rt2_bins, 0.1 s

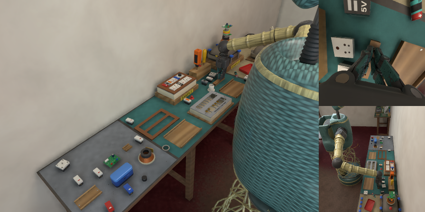R 531 -820 36, 0 0 -100, -98 18 0, 8. Camera 63 655 933, 46 -65 -61, -84 -54 -6

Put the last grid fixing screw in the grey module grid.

0 128 128 140 129 128 128 255
